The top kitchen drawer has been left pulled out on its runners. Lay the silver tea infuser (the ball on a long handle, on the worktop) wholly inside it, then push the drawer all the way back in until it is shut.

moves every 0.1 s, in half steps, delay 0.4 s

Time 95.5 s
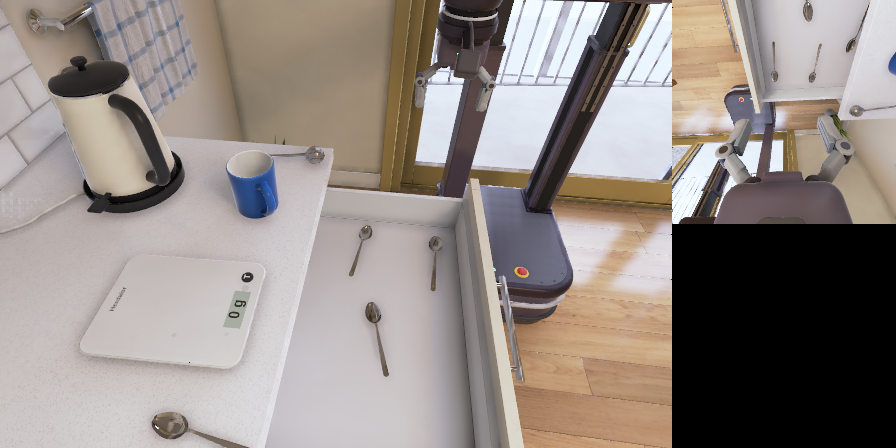C545 R538572376500600500401500513070e554523395

hold
R492500505500494500500
R481500513500486500500
R467500522500476500500
R456500531500468500500
R452500533500464500500
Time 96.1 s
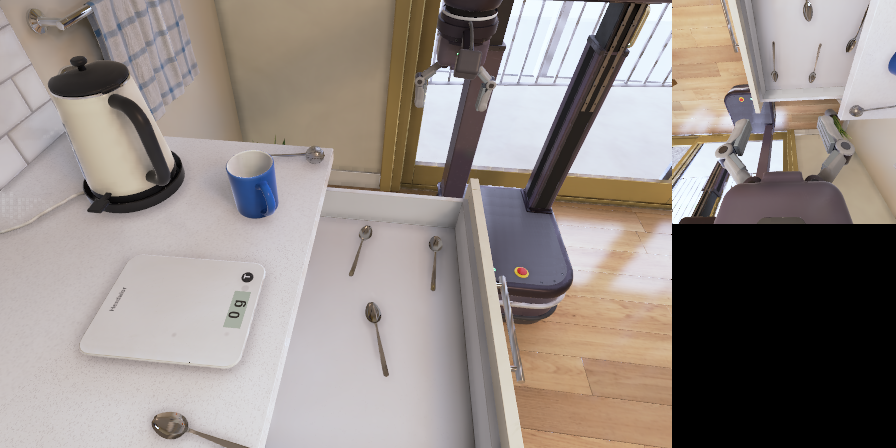C545 R538572376500600500401500513070e554523395

R450500535500464500500
R450500533500464500500
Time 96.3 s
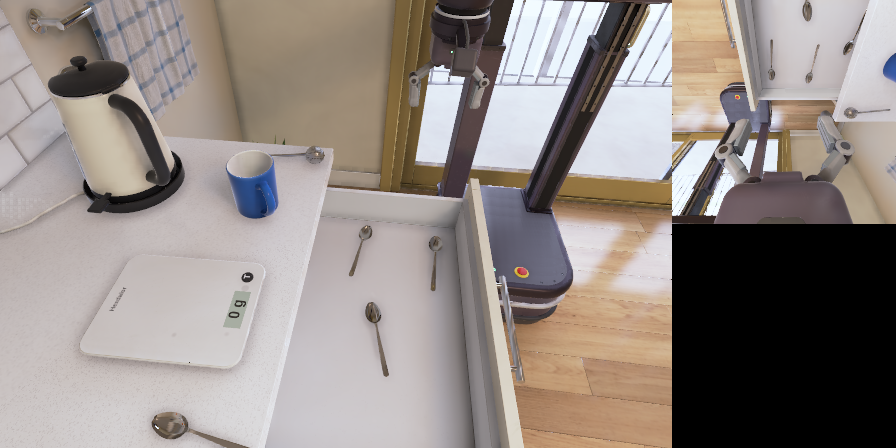C545 R535572378500600500400500506070e552523396

R450500535500464500500
R450500535500464500500
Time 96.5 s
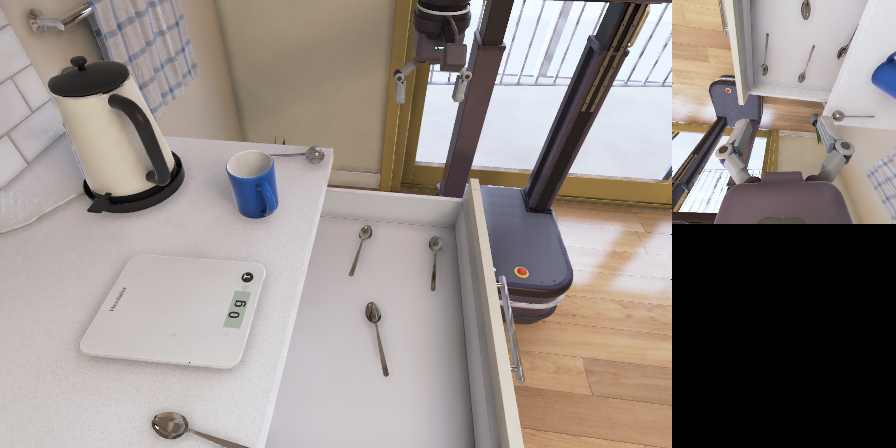C545 R530572381500600500400500492070e548523399

R450500533500464502500
R450500533500464502500
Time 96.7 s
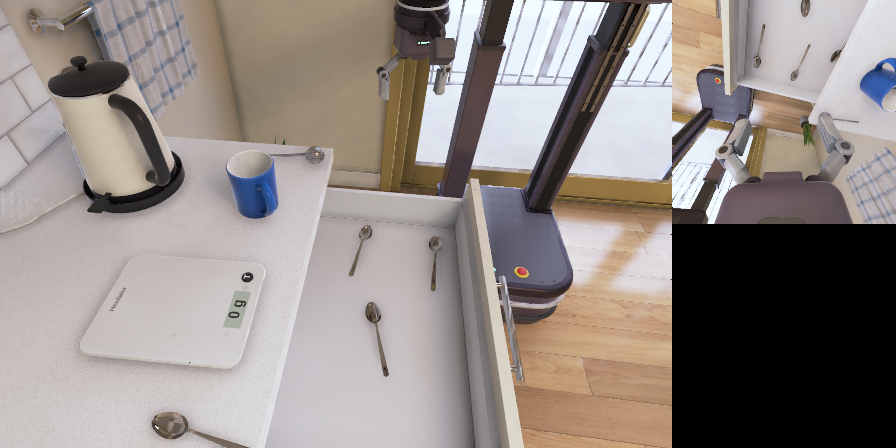C545 R524572385500600500402500479070e543523402

R450500533500462500500
R450500535502462500500
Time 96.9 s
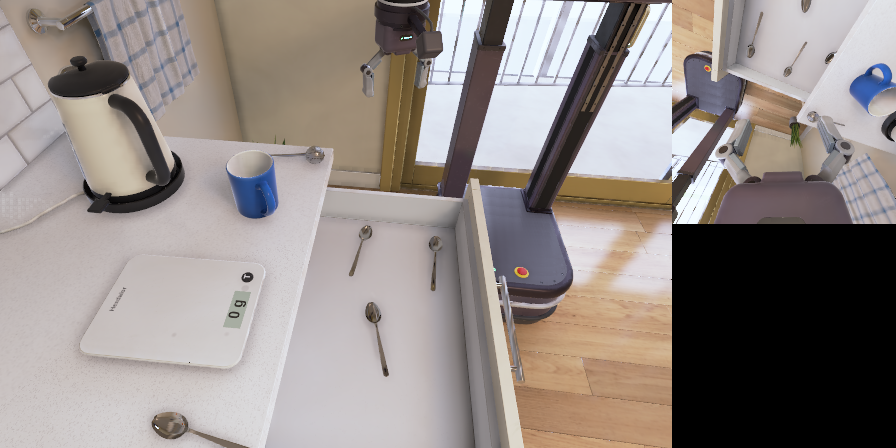C545 R519572389500600500406500465070e538523405

R450500535502464500500
R450500535500464500500
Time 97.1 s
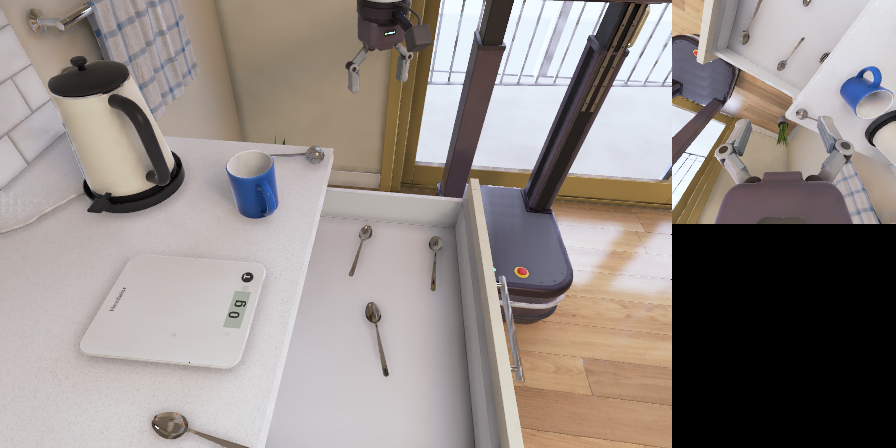C545 R513572393500600499412499452070e533523408

R450500533500464500500
R450500533500464502500
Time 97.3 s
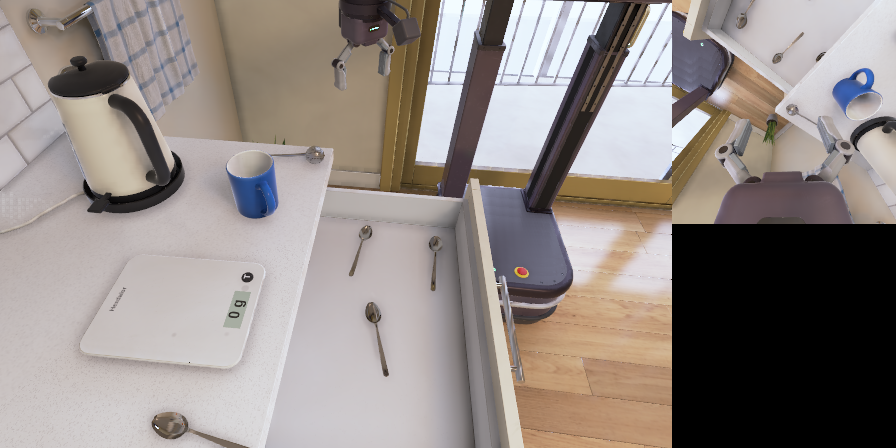C545 R508572397500600499420500440070e528523411

R450500535500462502500
R450500535500462500500
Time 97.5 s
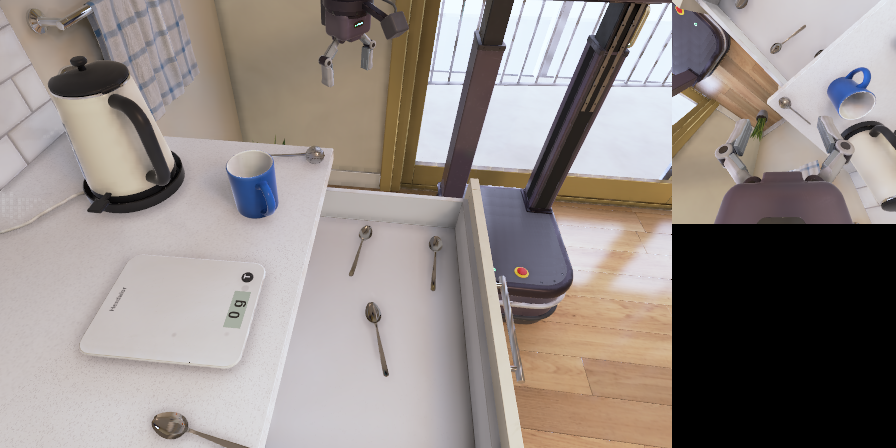C545 R502572401500600500429500429070e523523414

R450500533500464500500
R452500533500464500500
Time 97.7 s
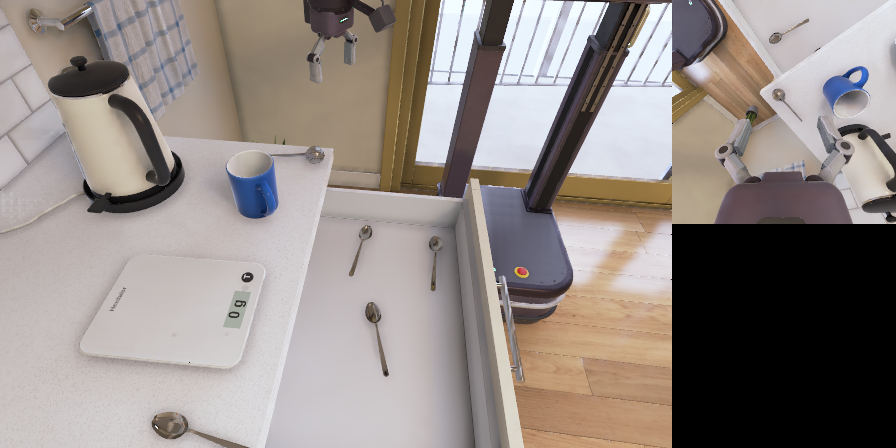C545 R496572404500600500440500420070e518523418

R450500535500464500500
R456500529500468500500
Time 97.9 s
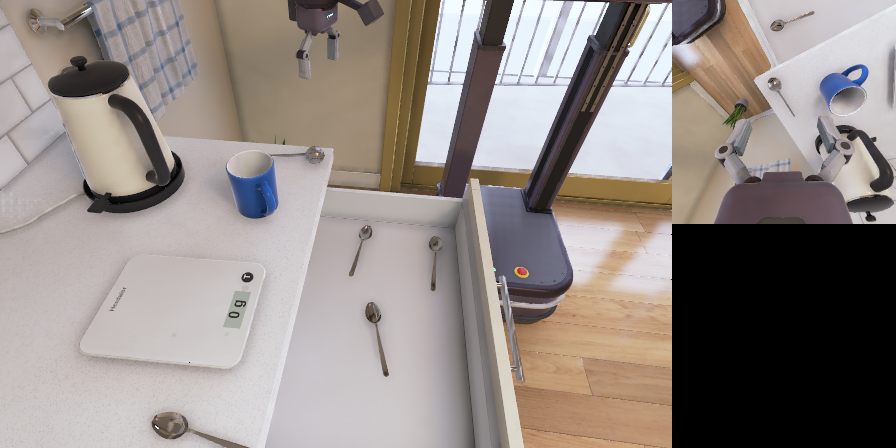C545 R491572408500600500452500412070e513523421

R465500522500474500500
R481500513500484500500
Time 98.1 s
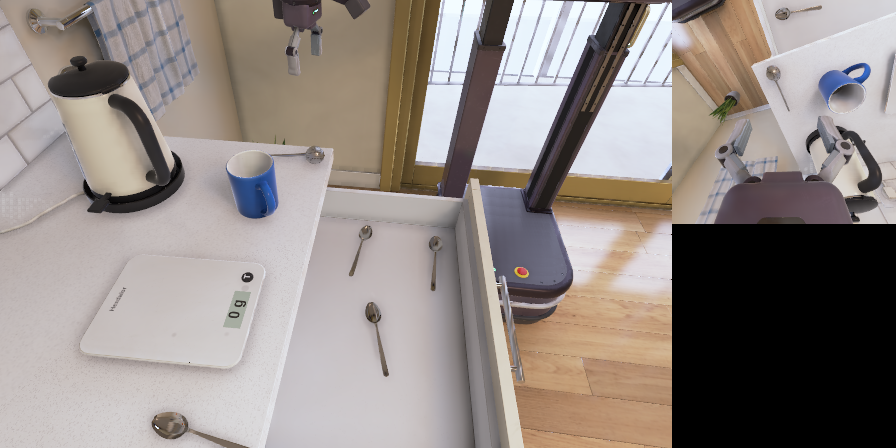C545 R485572412500600500465500406070e508523424

R492500507
hold
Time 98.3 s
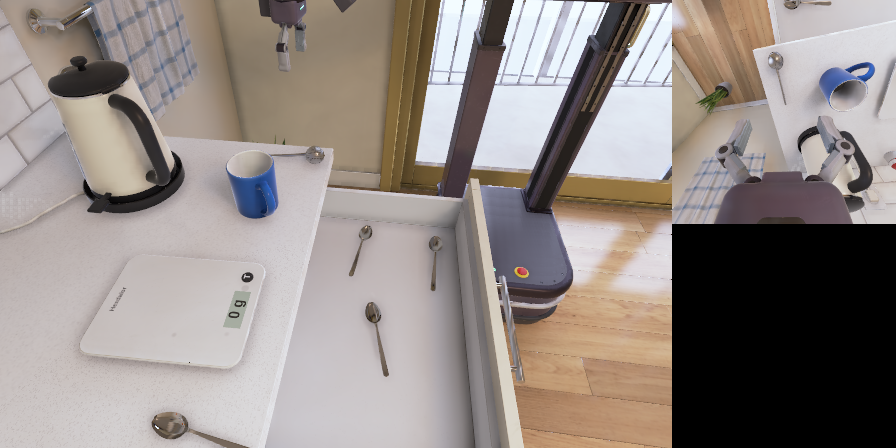C545 R480572416500600500478500402070e502523427

hold
hold
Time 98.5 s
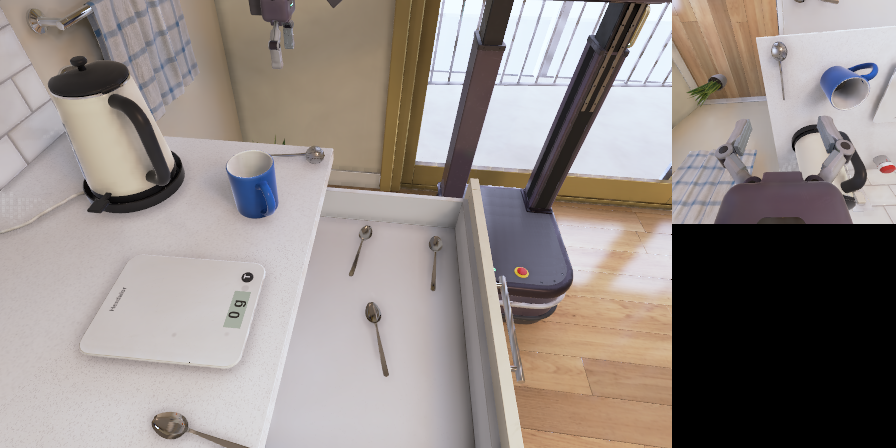C545 R476572418501600500487500401070e499523429

R500504500
R500512500e502512498
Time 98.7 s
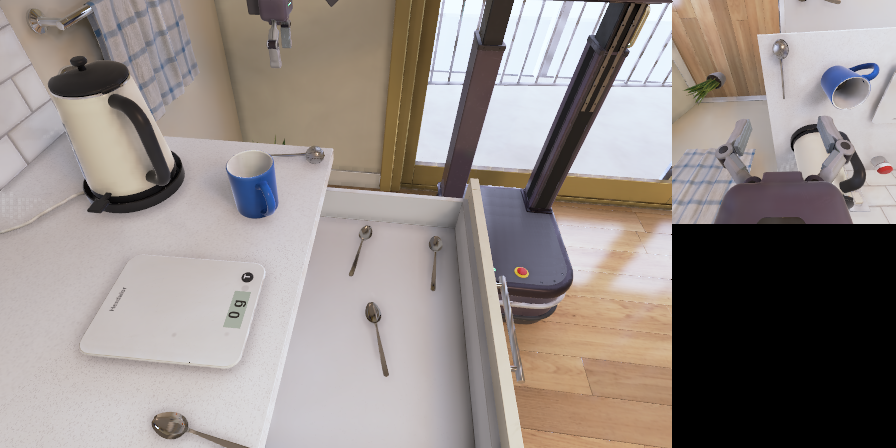C545 R476572418501600500488500401070e498523430

R500524500e502524498
R500536498e502536498
R500546498e502542498
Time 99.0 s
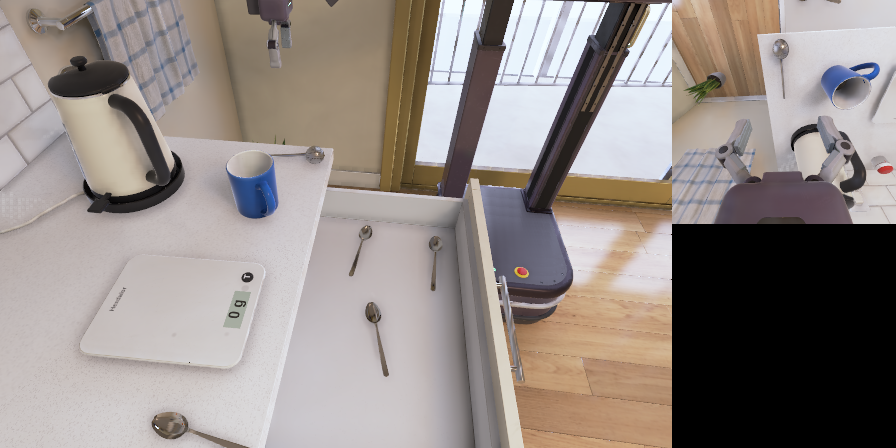C545 R476572418500600500487500401070e498523430

R500556500e502544500
R500554500e502544500
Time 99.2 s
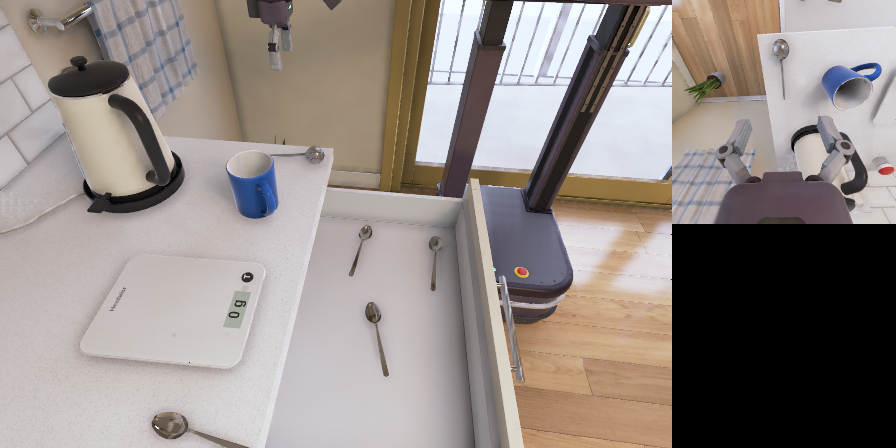C545 R476574419500600500487500401070e498524430

R500556500e502542500
R500558500e502542500
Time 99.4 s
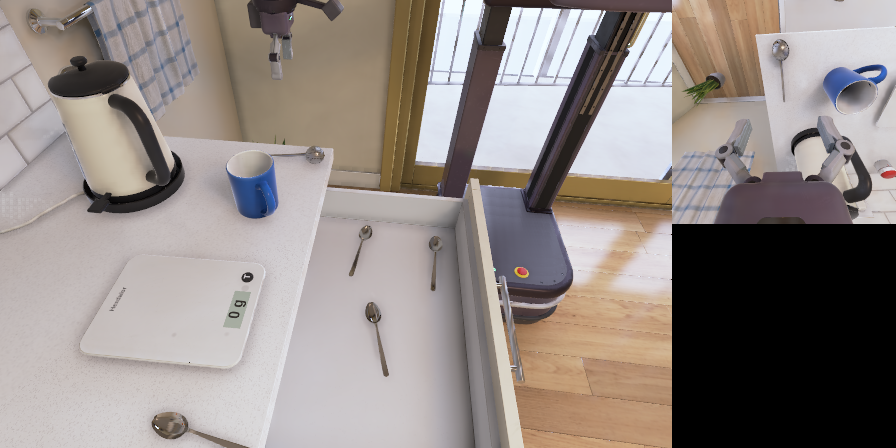C545 R476578418500600500487500401070e498528430

R500556500e502542500
R500554500e502542500
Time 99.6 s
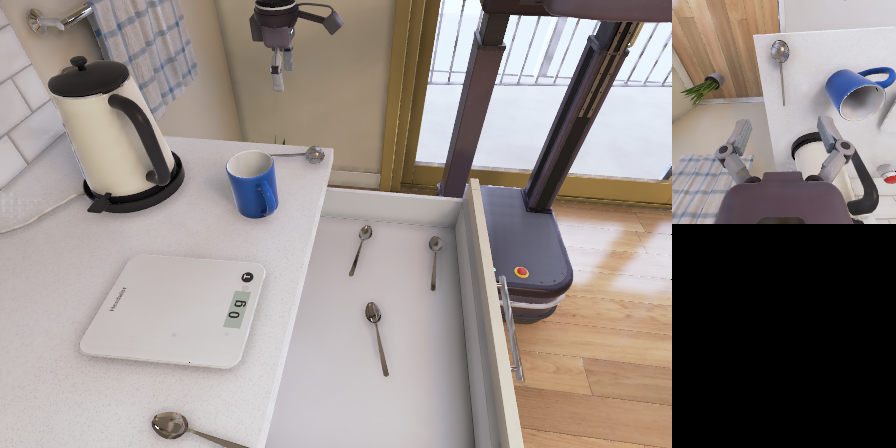C545 R476583418500600500487500401070e498533430

R500556500e502542500
R500556500e502542500
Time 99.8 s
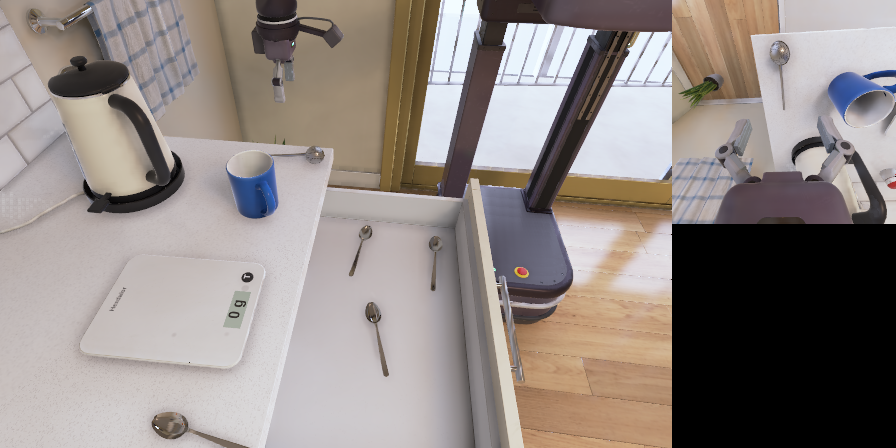C545 R476588418500600500487500401070e498538430

R500556500e502542500
R500556500e502542500
